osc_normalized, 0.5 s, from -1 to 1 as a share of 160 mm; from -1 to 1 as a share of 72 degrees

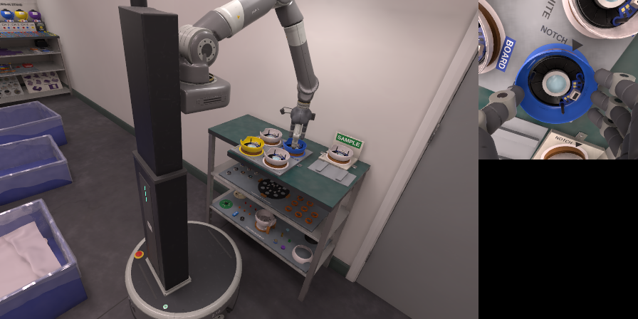R 584 -82 79, 2 1 -100, 81 59 2, 89, tips 0 -58 175, 30 55 179, 0 55 177, -30 55 178. Base. Camera -406 -824 674, 55 65 -53, 79 -60 9

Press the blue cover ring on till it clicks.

[0.002, 0.001, 0.066, 0.000, 0.000, 0.000, -0.18, 0.000, 0.000, 0.000, 0.000, 0.000, 0.000, 0.000, 0.000, 0.000, 0.000, 0.000, 0.000, 0.000, 0.000, 0.000]
